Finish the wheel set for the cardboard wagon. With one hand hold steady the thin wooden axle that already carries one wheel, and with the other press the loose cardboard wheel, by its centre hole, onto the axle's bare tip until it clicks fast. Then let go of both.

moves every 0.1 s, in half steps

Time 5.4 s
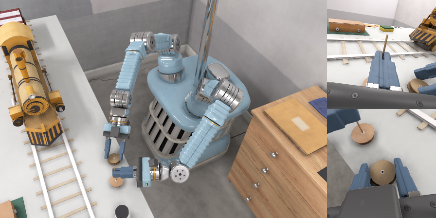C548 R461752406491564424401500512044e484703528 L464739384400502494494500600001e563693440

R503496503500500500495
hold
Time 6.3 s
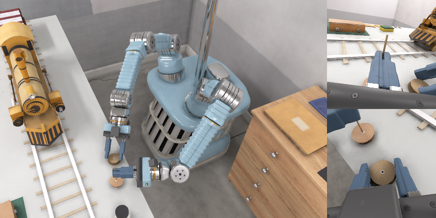C548 R461752406491564424401500512044e484703528 L464739384400502494494500600002e563693440

R503458521 L490478528
R504432531 L481474548
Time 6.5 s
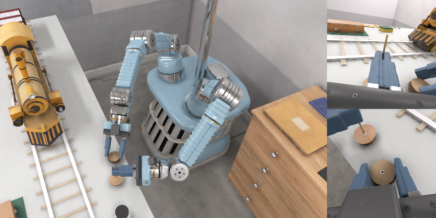C548 R462748407491564424401500512044e484701530 L463737386400502494494500600002e563691442

R504422534 L478480560
R503416537 L473486566
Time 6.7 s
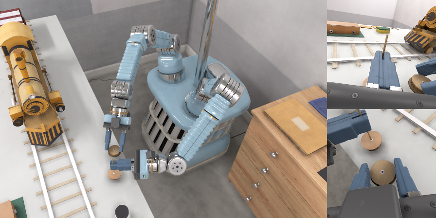C548 R462743410491564424401500512044e484697534 L461736389400502494494500600002e564688444

R502416536 L475490568
R501414534 L473496569
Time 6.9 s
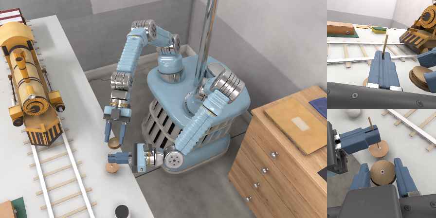C548 R462733414491564424401500512044e485693537 L458735397400502494494499600002e564686447

R497412530 L472496571
R483418520 L473500569
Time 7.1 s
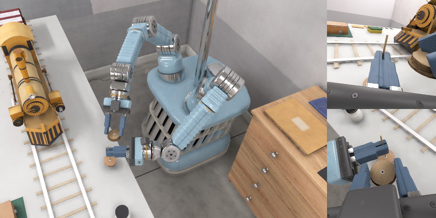C548 R462727416491564424401500512044e485690540 L456735402400501494494500600002e563685449

R470434511 L475504568
R460474500 L476510561
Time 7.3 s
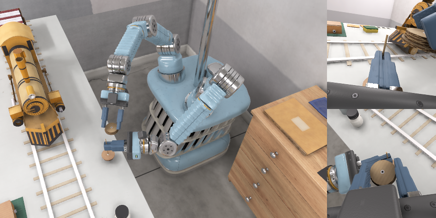C548 R459718418491564424401500512044e485691539 L453735411400501494494500600002e563683450

R458512495 L479512551
R466530495 L486512536
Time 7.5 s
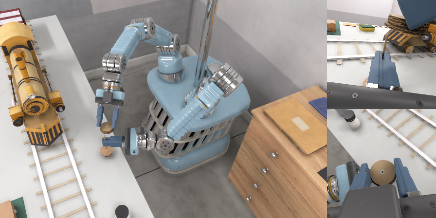C548 R455719417491565424401500512044e483693538 L450737416400502494494500600002e562683450

R480524499 L493510522
R494512502 L498504510
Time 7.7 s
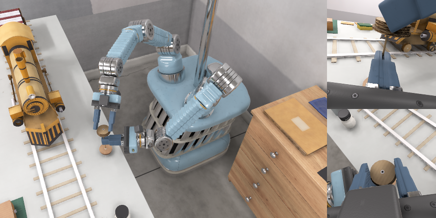C548 R452722417491564424401500512044e481694538 L450738418400502494494500600002e561683450

hold
hold
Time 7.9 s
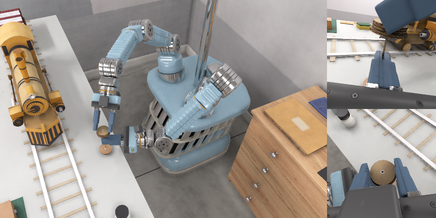C548 R452723417491564424401500512044e481694538 L449739418400502494494500600002e561684450

hold
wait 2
R499496501
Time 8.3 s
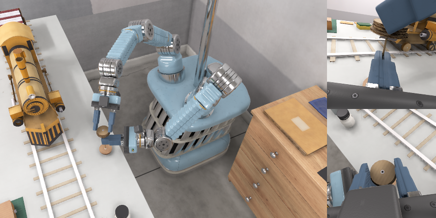C548 R452723417491564424401500512044e481694538 L449739418400502494494500600002e561684450

hold
R499498501
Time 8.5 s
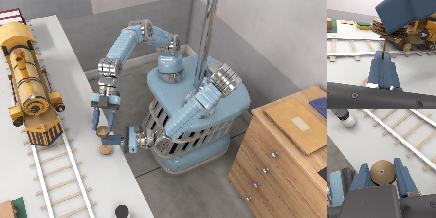C548 R452723417491564424401500512044e481695537 L449739418400502494494500600002e561684450

R500500503
R500504503
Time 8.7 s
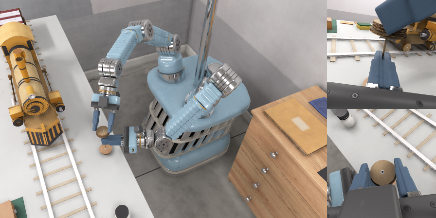C548 R452723417491564424401500512044e481695537 L449739418400502494494500600002e561684450

R500508503
R501510501
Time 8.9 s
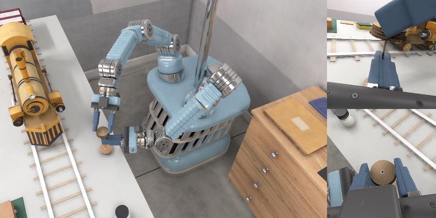C548 R452724417491564424401500512044e481695538 L449739418400502494494500600002e561684450

R501510501
R501516501
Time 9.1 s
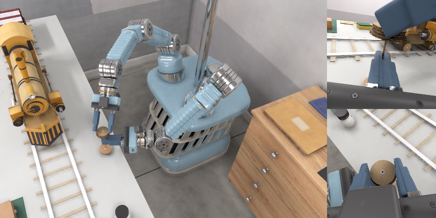C548 R452724417491564423401500512044e480694538 L449739418400501494494500600002e561684450

R500498503500500500500
hold
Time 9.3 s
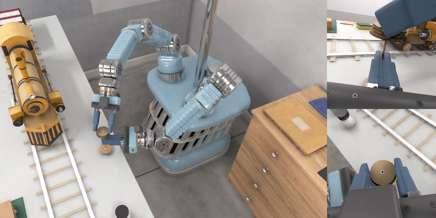C548 R452724417491563423401500512044e480694539 L449739418400501494494500600002e561684450

hold
R501498501
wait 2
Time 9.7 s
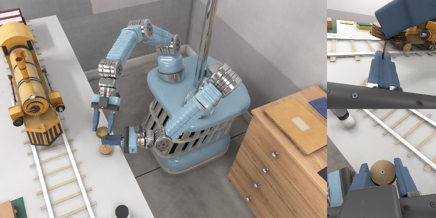C548 R452724417491564423401500512044e480694538 L449739418400501494494500600002e561684450

R501496501
R501494501501500499500
hold
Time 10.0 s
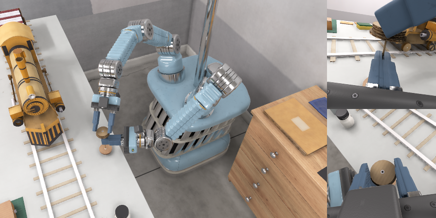C548 R452724417491564424401500512044e481695538 L449739418400501494494500600002e561684450

R501498501500500500500
R501504501
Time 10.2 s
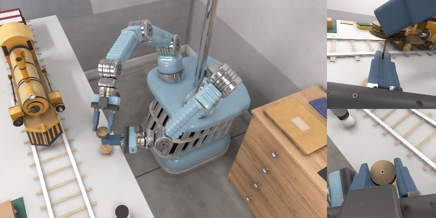C548 R452724416491564424401500512044e481695538 L449739418400501494494500600002e561684450

R500508503
R500512503
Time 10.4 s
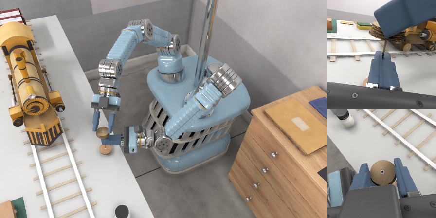C548 R452724416491564423401500512044e481694538 L449739418400501494494500600002e561684450

R500518503
R501498501
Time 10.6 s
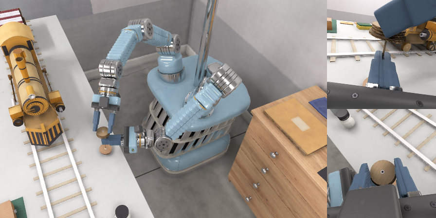C548 R452724417491563423401500512044e480694539 L449739418400501494494500600002e561684450

hold
hold
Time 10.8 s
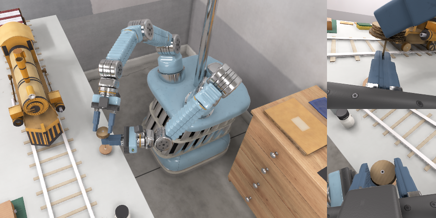C548 R452724416491564424401500512044e481695538 L449739418400501494494500600002e561684450

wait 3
R500496503
R500494503
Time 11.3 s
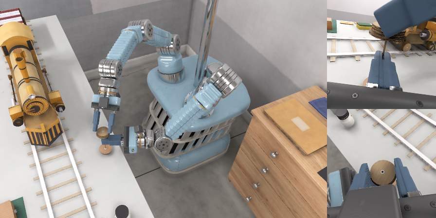C548 R452724416491564424401500512044e481695538 L449739418400501494494500600002e561684450

hold
R501498501
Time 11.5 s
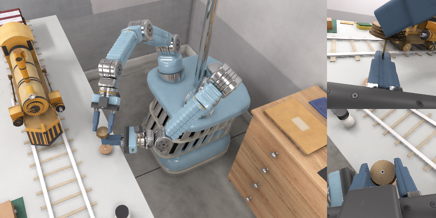C548 R452724416491564424401500512044e481695538 L449739418400501494494500600002e561684450

R501506501
R500510503
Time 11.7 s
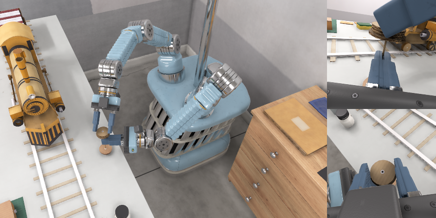C548 R452724416491564424401500512044e481695538 L449739418400502494494500600002e561684450

R500514503
R500518503
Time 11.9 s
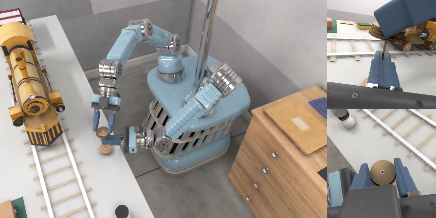C548 R452724416491563423401500512044e480694538 L449739418400501494494500600002e561684450

R500498503
hold
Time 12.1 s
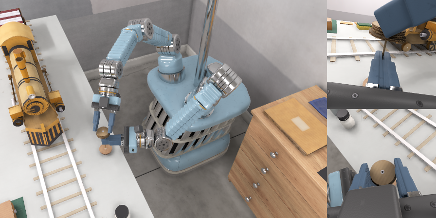C548 R452724417491563423401500512044e480694538 L449739418400501494494500600002e561684450

hold
R501498501
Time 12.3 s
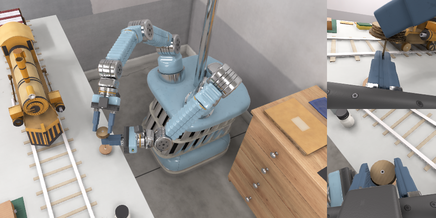C548 R452724416491564424401500512044e480695538 L449739418400501494494500600002e561684450

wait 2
R500496503
R500494503
R499496501
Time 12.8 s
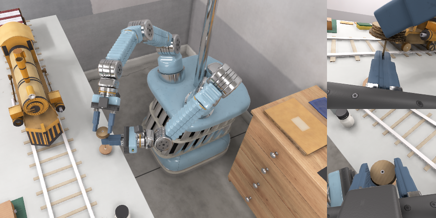C548 R452724416491564424401500512044e481695538 L449739418400501494494500600002e561684450

R501500501
R501506501
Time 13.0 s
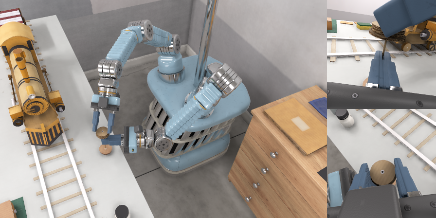C548 R452724416491564424401500512044e481695537 L449739418400502494494500600002e561684450

R501510504
R500514503
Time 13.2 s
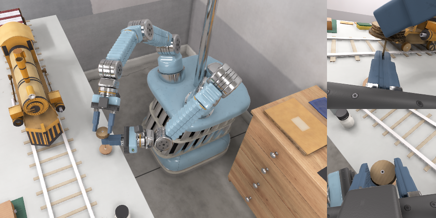C548 R452724416491563423401500512044e480694538 L449739418400501494494500600002e561684450

R500498503500500500500
R501498501503500500500
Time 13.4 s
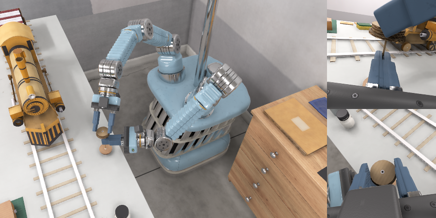C548 R452724416491563423401500512044e480694538 L449739418400501494494500600002e561684450

hold
R501498501
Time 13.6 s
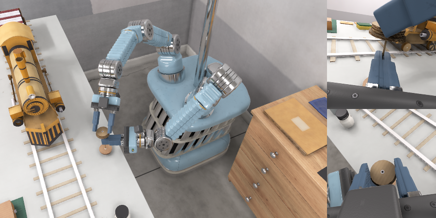C548 R452724416491564424401500512044e481695538 L449739418400501494494500600002e561684450

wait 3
R501496501
R503494503
R503496503
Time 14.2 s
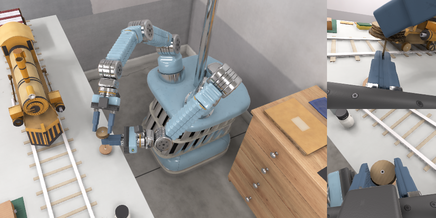C548 R452724416491564424401500512044e481695537 L449739418400501494494500600002e561684450

R501502504500500500500
R500506503
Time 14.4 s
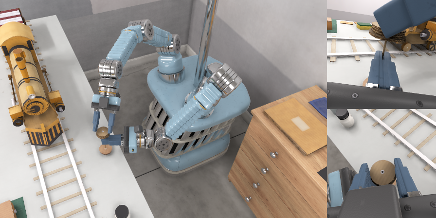C548 R452724416491564424401500512044e481694538 L449739418400502494494500600002e561684450

R500512503
R500516503
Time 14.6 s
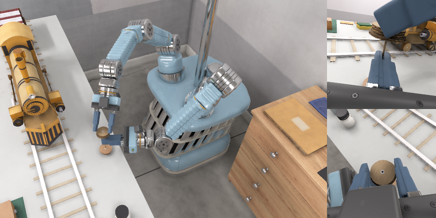C548 R452724416491563423401500512044e481694538 L449739418400501494494500600002e561684450

R500498503500500500500
hold
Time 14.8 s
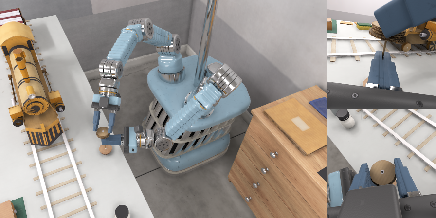C548 R452724417491563423401500512044e480694539 L449739418400501494494500600002e561684450

R499498501503500500500
hold
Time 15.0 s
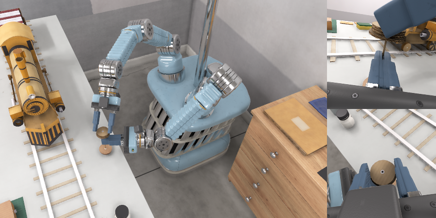C548 R452724416491563423401500512044e481694538 L449739418400501494494500600002e561684450

hold
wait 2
R500496503501500499500
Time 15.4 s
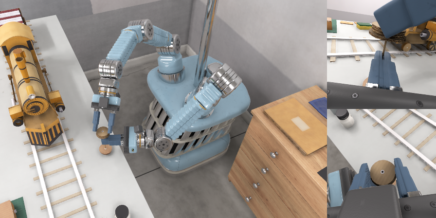C548 R452724416491564424401500512044e481694538 L449739418400502494494500600002e561684450

R500494503
R499496501
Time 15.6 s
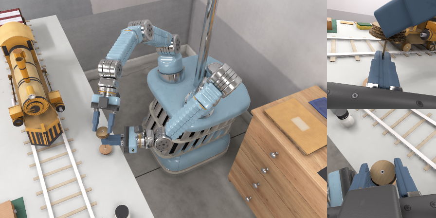C548 R452724416491564424401500512044e481695537 L449739418400502494494500600002e561684450

R501502501
R501508501
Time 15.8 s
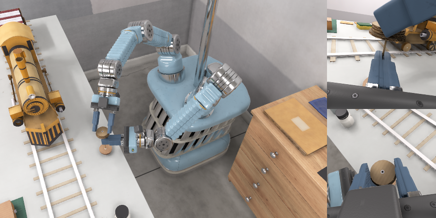C548 R452724416491564424401500512044e480695537 L449739418400502494494500600002e561684450

R501512504
R501516504
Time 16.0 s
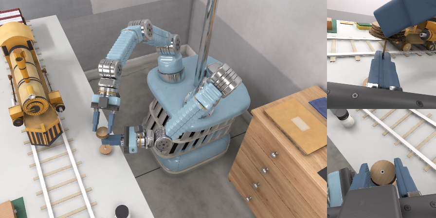C548 R452724416491564423401500512044e480694538 L449739418400501494494500600002e561684450

R501496501500500500500
R501498501503500500500
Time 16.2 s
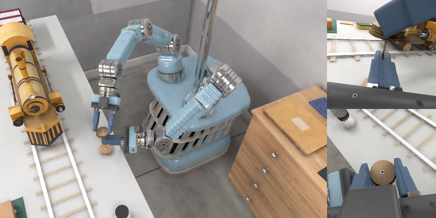C548 R452724416491563423401500512044e480694538 L449739418400501494494500600002e561684450

hold
hold
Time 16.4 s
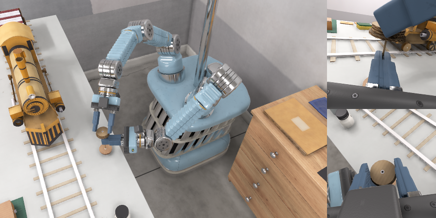C548 R452724416491564424401500512044e481695538 L449739418400501494494500600002e561684450

hold
R500496503
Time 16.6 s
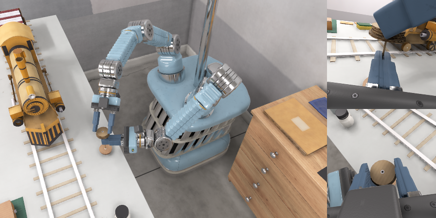C548 R452724416491564424401500512044e481695538 L449739418400501494494500600002e561684450

hold
R500500503
R501506501
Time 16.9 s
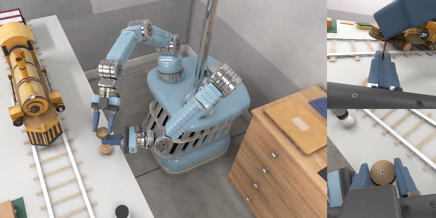C548 R452725416491564424401500512044e480695538 L449739418400502494494500600002e561684450

R501508501
R501510501
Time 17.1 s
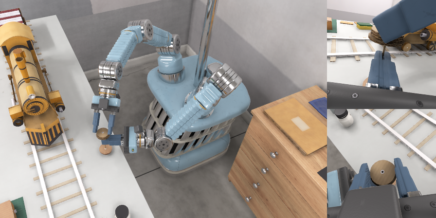C548 R452726416491564424401500512044e480695538 L449739418400502494494500600002e561684450

R501510501
R500510500
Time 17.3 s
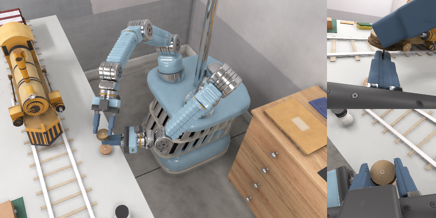C548 R452727416491564424401500512044e480695538 L449739418400502494494500600002e561684450

R500508500
R500514500
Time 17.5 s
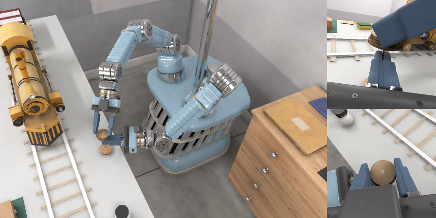C548 R452727416491564423401500512044e480695538 L449739418400502494494499600002e561684450

R501496501500500500500
hold
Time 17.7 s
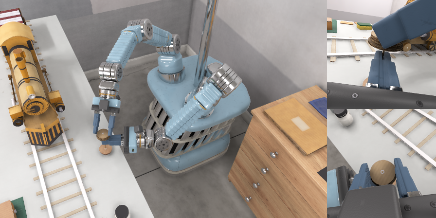C548 R452727416491564423401500512044e480694538 L449739418400501494494500600002e561684450

R500496500
R501496501500500500500
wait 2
R501494501
